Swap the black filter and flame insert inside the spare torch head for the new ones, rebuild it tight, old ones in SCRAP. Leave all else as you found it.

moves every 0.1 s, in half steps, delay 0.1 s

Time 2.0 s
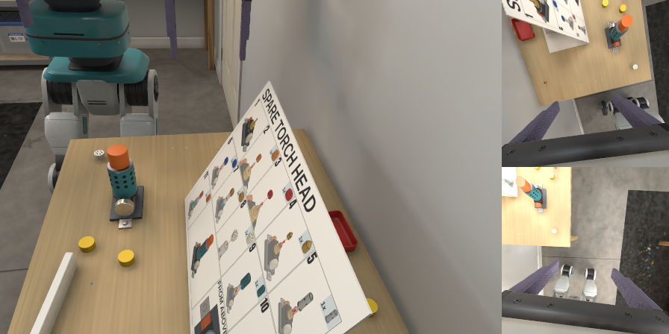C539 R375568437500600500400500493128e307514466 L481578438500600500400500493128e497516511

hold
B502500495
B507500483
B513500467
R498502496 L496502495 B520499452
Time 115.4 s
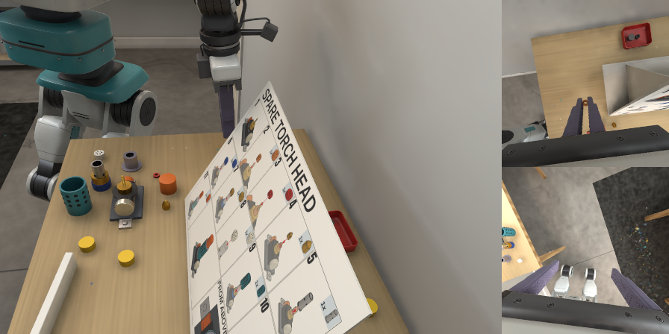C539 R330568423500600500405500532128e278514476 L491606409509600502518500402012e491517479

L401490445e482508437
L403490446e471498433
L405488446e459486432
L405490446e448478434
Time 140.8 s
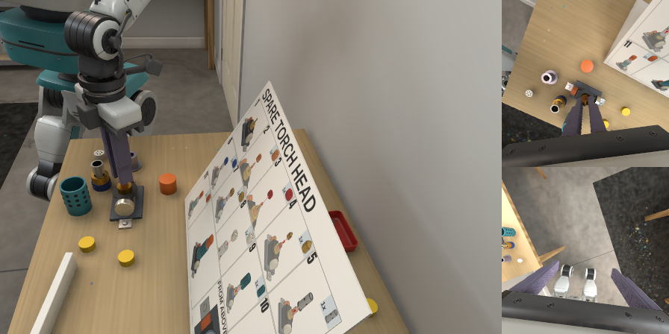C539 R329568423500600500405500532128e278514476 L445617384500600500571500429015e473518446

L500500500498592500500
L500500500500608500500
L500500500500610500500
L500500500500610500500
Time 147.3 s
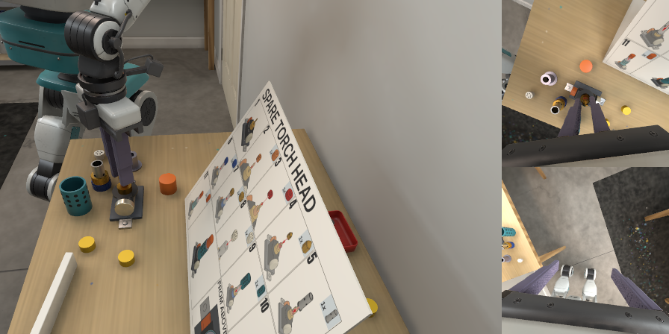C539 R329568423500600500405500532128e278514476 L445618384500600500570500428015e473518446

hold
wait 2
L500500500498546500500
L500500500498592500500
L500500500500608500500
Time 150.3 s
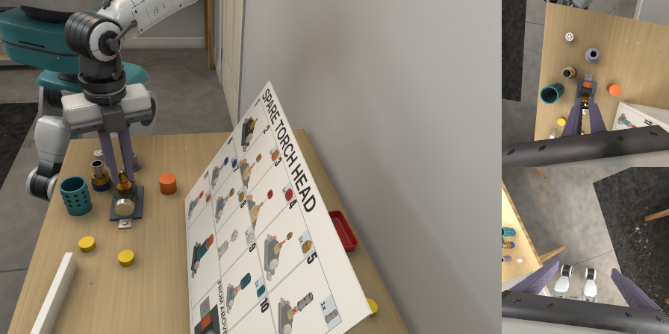C539 R329568423500600500405500532128e278514476 L445618384500600500592500538015e484536447

L500500500500602500511e504510501
L500500500500566500500
L500500500500528500500
L500500500500508500500
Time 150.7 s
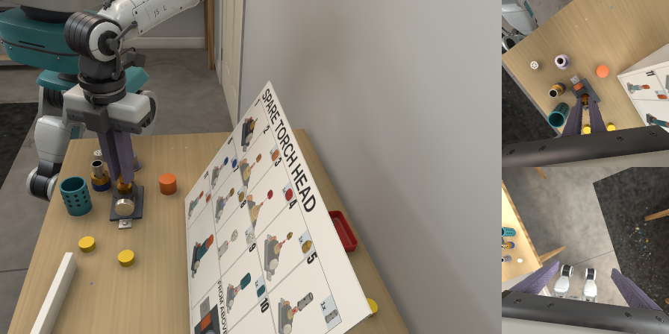C539 R330568423500600500405500532128e278514476 L445618384500600500596500471015e484537447

hold
hold
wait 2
L500500500500454500500
L500500500500408500500
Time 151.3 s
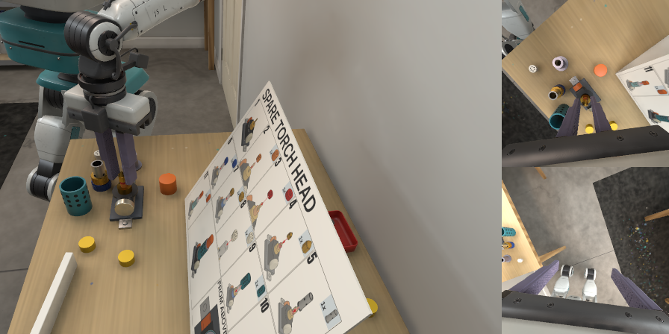C539 R329568423500600500405500532128e278514476 L445618384500600500594500467026e484537447

L500500500500392500500
L500498500500390500500
L500500500500390500500e500500500
L500500500500390500500
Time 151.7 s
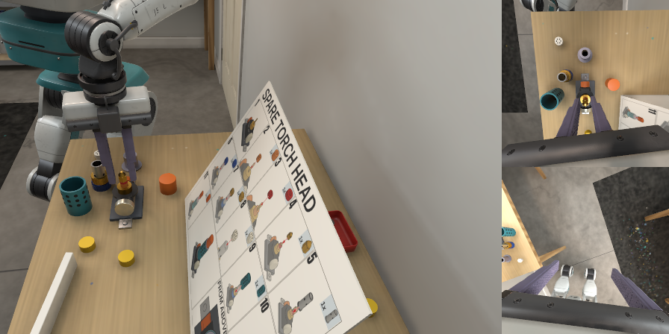C539 R329568423500600500405500532128e278514476 L445618384500600500595500530026e484535447

L500500500500390500500
L500500500500390500500
L500500500500390500500
L500500500500390500500
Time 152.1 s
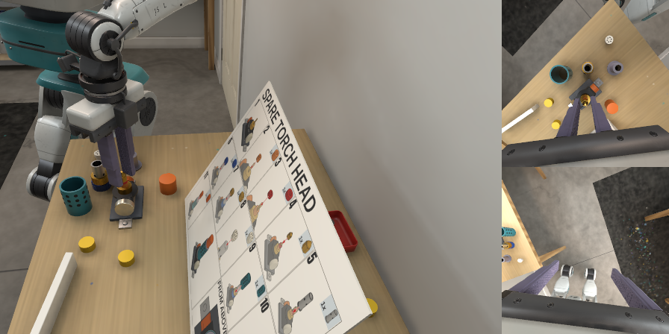C539 R329568423500600500405500532128e278514476 L445618384500600500532500595026e484535447

L500500500500390498500
L498500500500390500500
L500500500500390500500
L500500500500390500500e498496500
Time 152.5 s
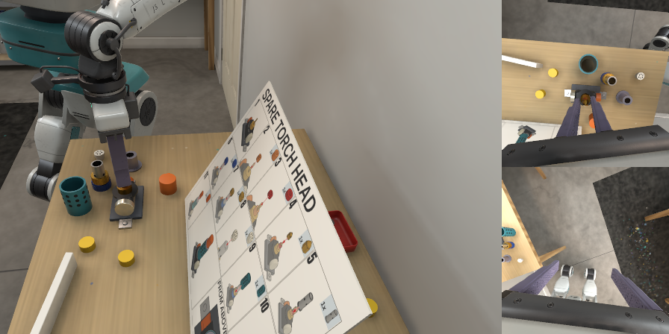C539 R329568423500600500405500532128e278514476 L445618384500600500452500588026e483532447

L500498500500390500500
L500500500500390500500
L500500500500390500500
L500500500500390500500
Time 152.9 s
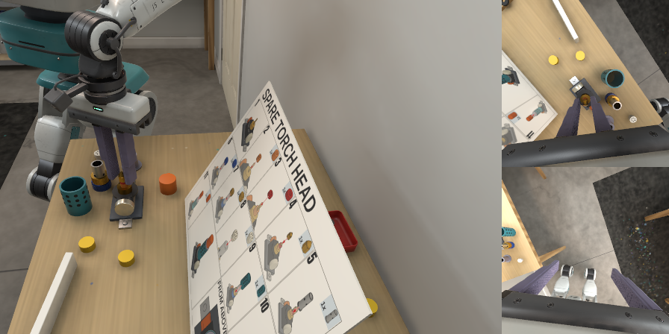C539 R330568423500600500405500532128e278514476 L445618384500600500403500524026e482531447

L500500500500390500500
L500500500500390502500
L500500500500390502500
L500500500500390500500
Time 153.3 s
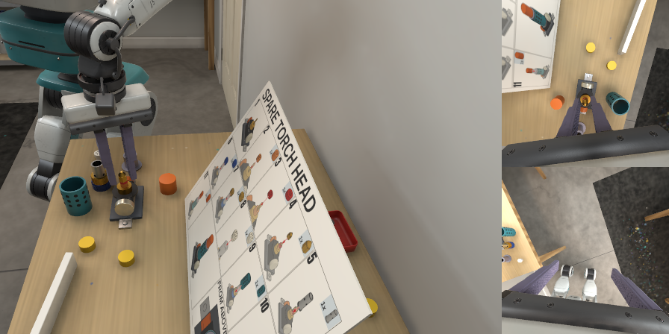C539 R329568423500600500405500532128e278514476 L445618384500600500417500444026e480528447

L500500500500390500500
L500500500500390500500
L500500500500390500500
L500500500500390500500
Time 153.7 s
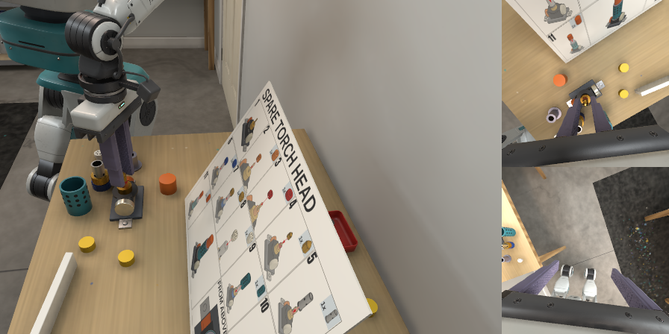C539 R329568423500600500405500532128e278514476 L445618384500600500485500401026e478524446

L500500500500390500500
L500500500500396500474
L500500500500432500500
L500498500500472500500
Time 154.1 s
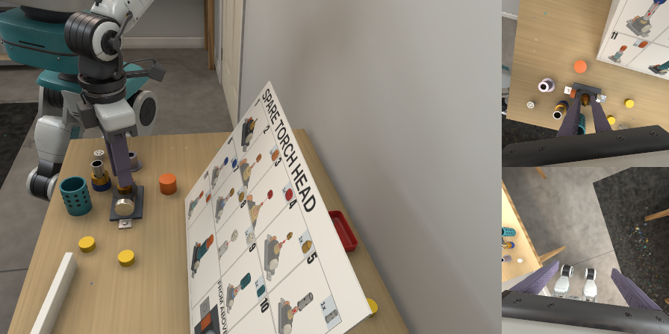C539 R329568423500600500405500532128e278514476 L445618384500600500562500421026e474519446

hold
L500500500
hold
hold
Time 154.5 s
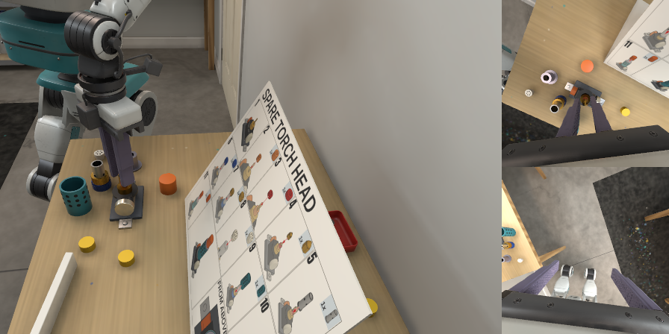C539 R329568423500600500405500532128e278514476 L445618384500600500571500430026e474519446

hold
hold
L500500500500542500500
L500502500500586500500
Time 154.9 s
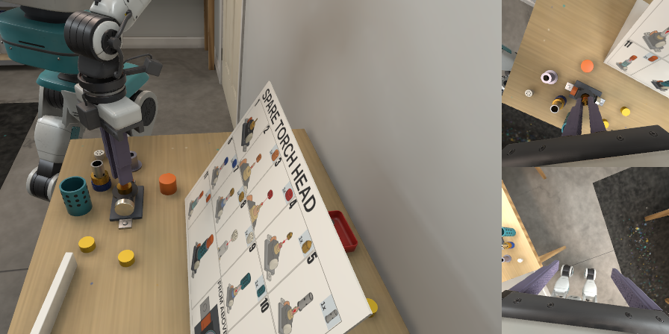C539 R329568423500600500405500532128e278514476 L445618384500600500571500430014e474519446

L500500500500600500500
L500500500500600500500
L500500500500602500500
L500500500500602500500
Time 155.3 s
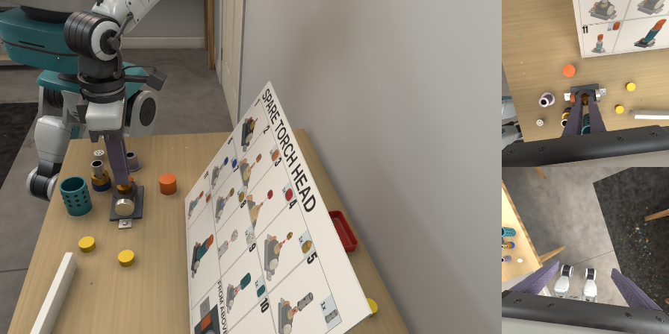C539 R329568423500600500405500532128e278514476 L445618384500600500510500400014e477523446

L500500500500602500500
L500500500500602500500
L500500500500602500500
L500500500500602500500
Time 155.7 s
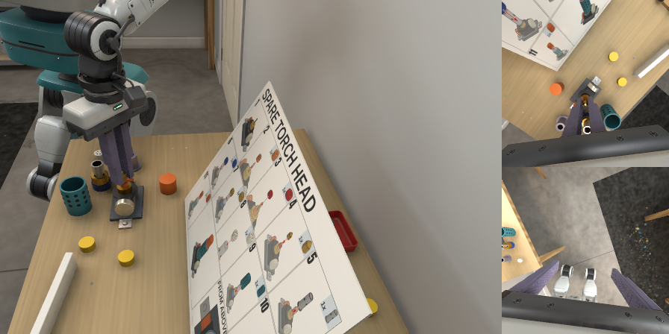C539 R329568423500600500405500532128e278514476 L445618384500600500438500422014e480527447

L500502500500602500500
L500502500500604500500
L500502500500604500500
L500500500500596500500
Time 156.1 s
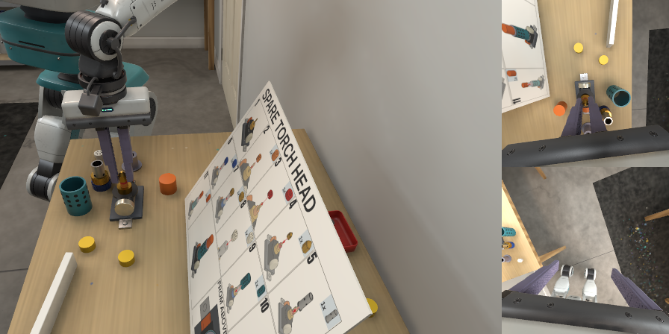C539 R329568423500600500405500532128e278514476 L445618384500600500401500486015e482530447

L500500500500560500500
L500500500500522500500
hold
hold
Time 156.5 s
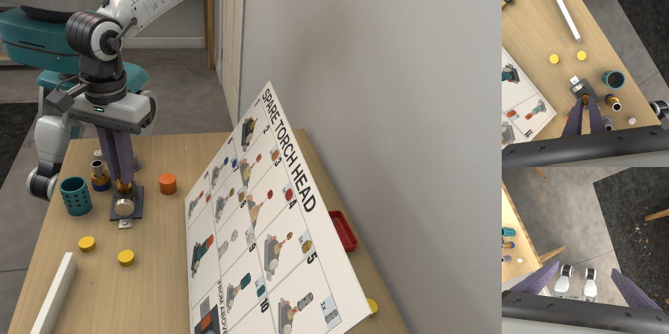C539 R329568423500600500405500532128e278514476 L445618384500600500405500530014e482531447

L500500500500502500512
hold
hold
hold
hold
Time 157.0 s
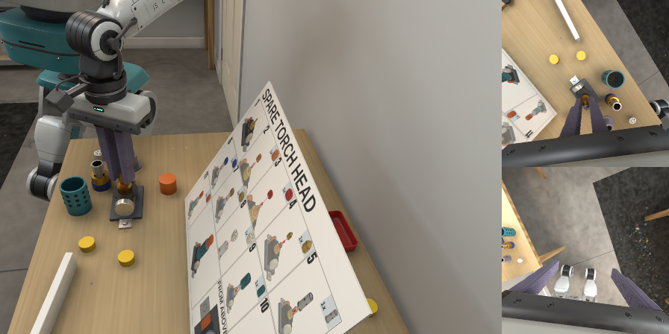C539 R329568423500600500405500532128e278514476 L445618384500600500405500531026e482531447

hold
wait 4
L500496500
L500484500
L500468500
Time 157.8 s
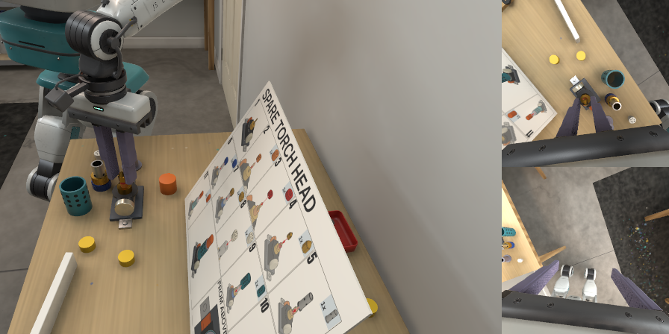C539 R329568423500600500405500532128e278514476 L445617384500600500405500532026e482531447

L498452502
L493446505500498500500
L490462508502488500500
L488484510502476500513
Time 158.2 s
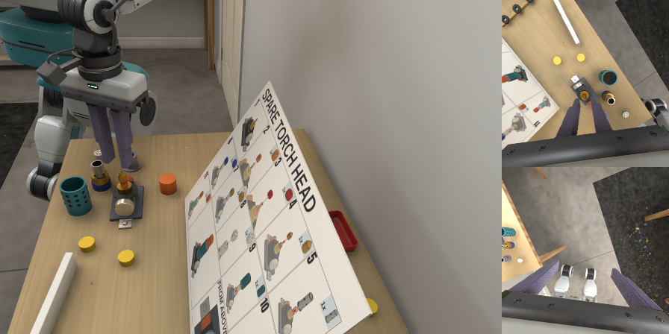C539 R329568423500600500405500532128e278514476 L444607385500600499405500530026e483529449

L488498510500468500500
L486502509500464500500
L488506510500462500500
L488508510500462500500
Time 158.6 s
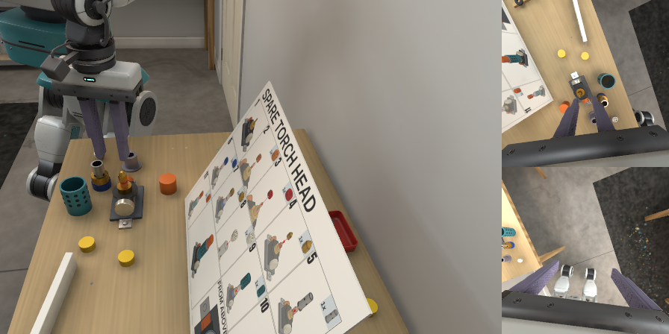C539 R329568423500600500405500532128e278514476 L441606387500600500400500506039e482527449

L488508510500464500500
L488508510500464500500
L488508510500462500500
L488508510502462500500
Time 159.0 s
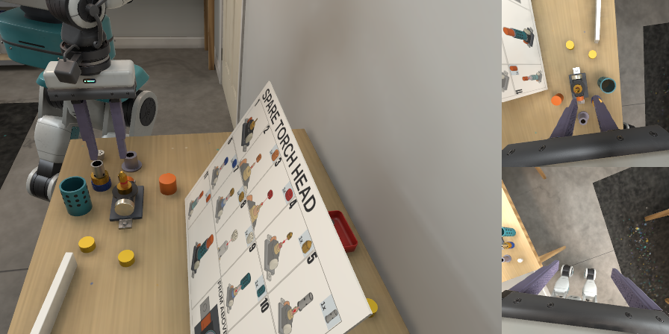C539 R329568423500600500405500532128e278514476 L439608389500600499403500477039e481526449

L488508510500462500500
L488508508500462500500
L488508508500462500500
L488508510500462500500
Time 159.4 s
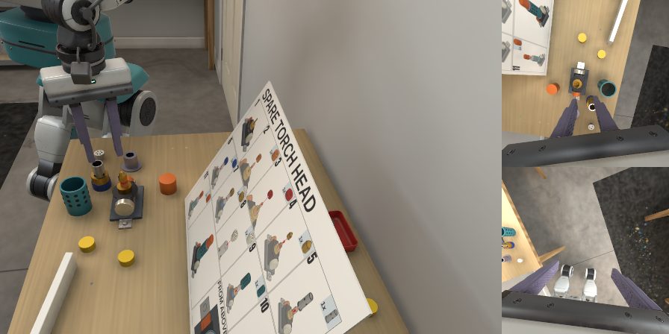C539 R329568423500600500405500532128e278514476 L436610391500600500413500450039e480524449

L488506510500464502500
L488506510500464502500
L488508508500462500500
L488508508500462500500
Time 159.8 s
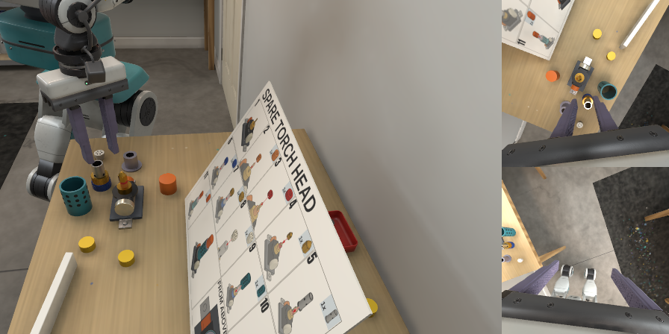C539 R330568423500600500405500532128e278514476 L433612393500600500431500428039e479523449

L488510510500462500500
L488508510500462500500
L488508510500462500500
L488508510500464500500
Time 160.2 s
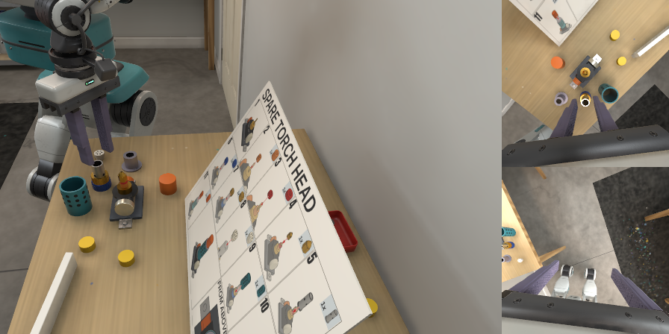C539 R329568423500600500405500532128e278514476 L431613395500600500451500413039e477520448

L490510508500470500500
L493512505500478500500
L495508503500488502500
hold
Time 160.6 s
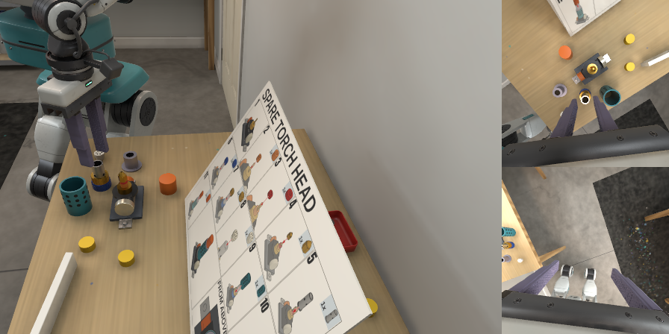C539 R329568423500600500405500532128e278514476 L429616397500600500473500404039e475519448

L500500500500500500500
hold
hold
hold
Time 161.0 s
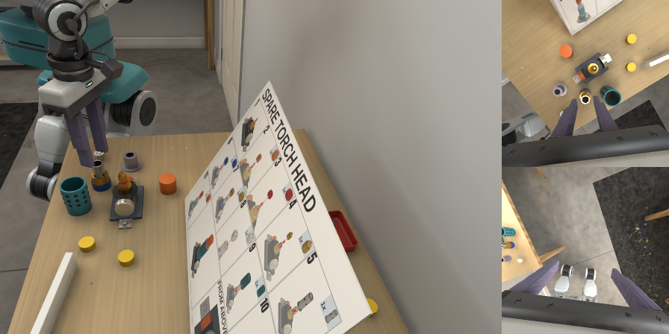C539 R329568423500600500405500532128e278514476 L429616397500600500474500403039e476519448

L500508500
L500520500
L500532500
L500534500
L500526500
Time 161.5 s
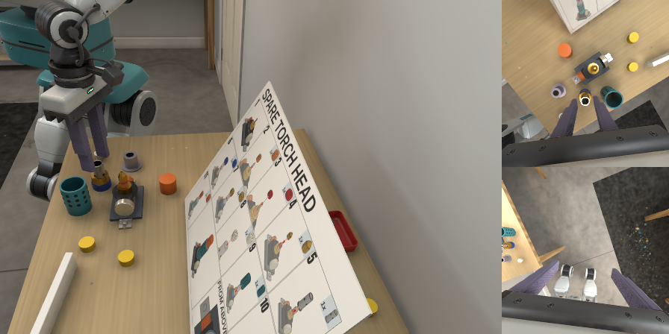C539 R329568423500600500405500532128e278514476 L429620397500600500474500403039e475520446

L500514500
hold
hold
L500500500500500500461
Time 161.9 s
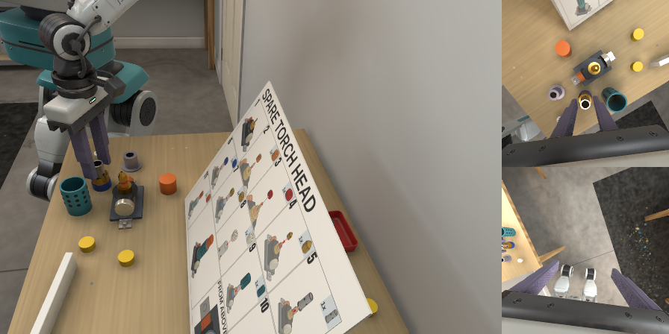C539 R329568423500600500405500532128e278514476 L429624397500600500474500403039e474521445

hold
hold
hold
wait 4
L500486500
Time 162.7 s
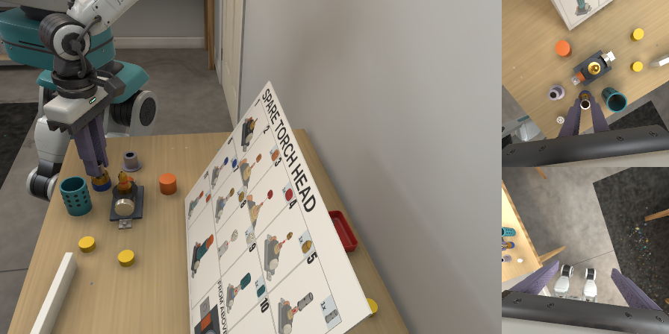C539 R329568423500600500405500532128e278514476 L429624397500600500474500403022e474521445

L500468500
L500440500
L502420498e513486525
L505422495500494500500
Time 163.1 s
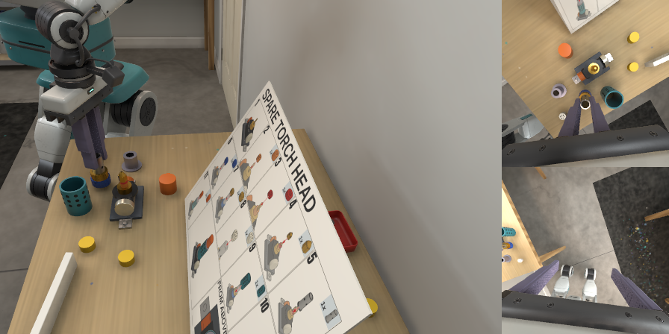C539 R329568423500600500405500532128e278514476 L429617397500600500474500403022e476519447

L512438492502488500500
L517454487500478500500
L520464484500470500500
L522468482500464498500
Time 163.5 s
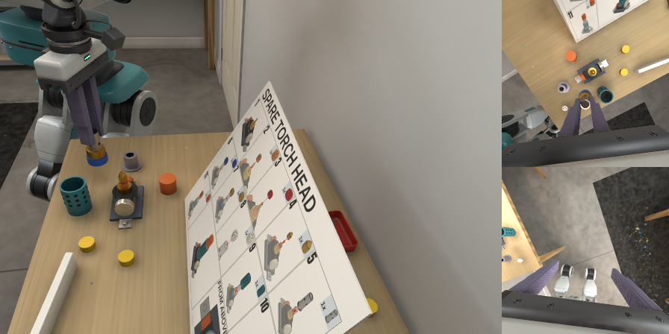C539 R329568423500600500405500532128e278514476 L430603395500600500480500402022e477516452

L524470480500464498500
L526472481500464500500
L526472481500464500500
L526470481498464500500
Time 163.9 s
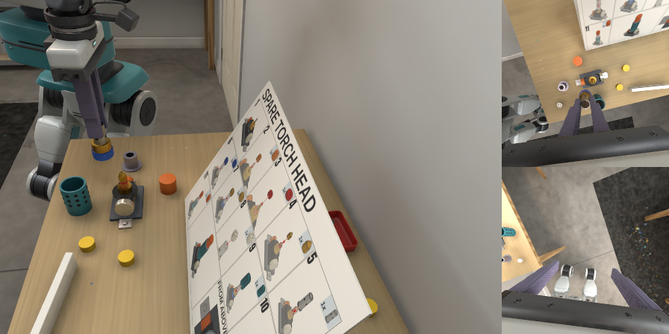C539 R329568423500600500405500532128e278514476 L436596391500600500510500401022e476514453

L524470480498464500500
L527476479500464500500
L527484479500466498500
L519514486500478498500
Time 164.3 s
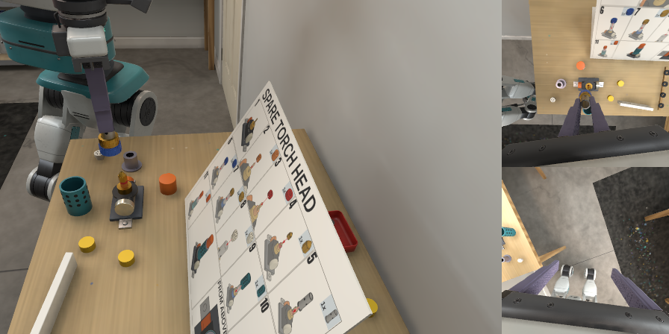C539 R329568423500600500405500532128e278514476 L442590386500600500537500407022e475512453

L512540492
L507548495
L502538498
L498520500
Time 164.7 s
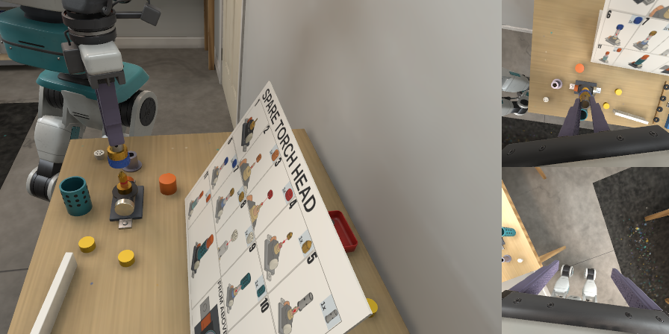C539 R329568423500600500405500532128e278514476 L445595384501600500546500411022e475514451

hold
hold
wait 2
L500506500
L500512500
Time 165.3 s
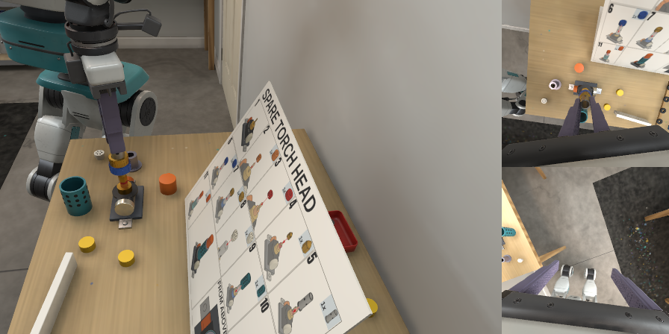C539 R329568423500600500405500532128e278514476 L445599384500600500546500411022e475515451

L500518500
L500520500
L500526500
L500530502
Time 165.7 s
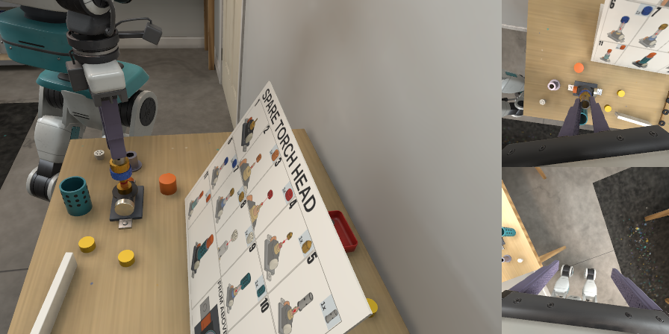C539 R329568423500600500405500532128e278514476 L445602384501600500546500411022e475516450

L500532502
L500530500
L500522500
L500514500
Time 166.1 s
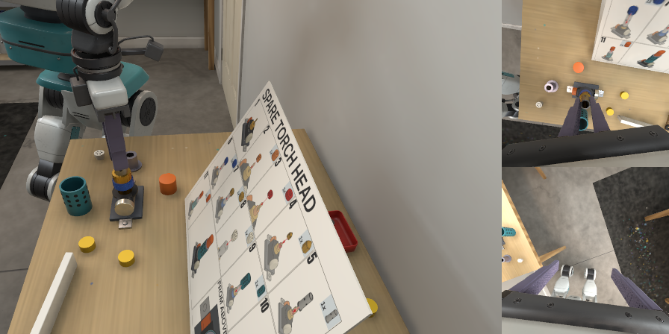C539 R329568423500600500405500532128e278514476 L445608384501600500546500411022e476518448

L500508500
hold
hold
L500500500500500500529
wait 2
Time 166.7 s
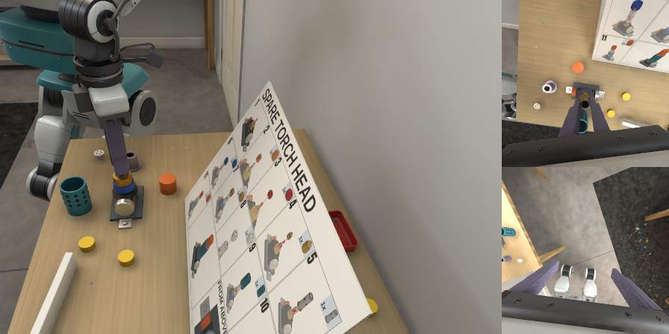C539 R329568423500600500405500532128e278514476 L445611384501600500546500411022e476519448

hold
hold
hold
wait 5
L500510500
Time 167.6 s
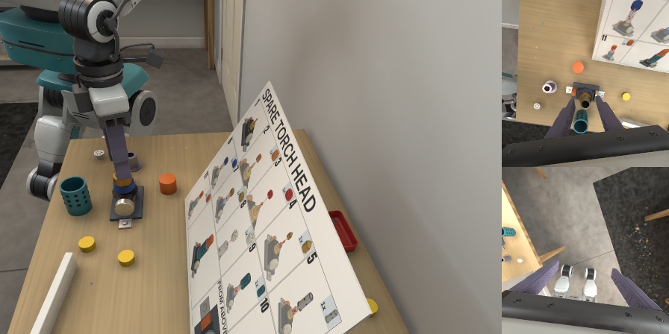C539 R329568423500600500405500532128e278514476 L445611384501600500546500411051e476519448

L500522500
L500538500500498500500
L500546500
L500540500500498500500
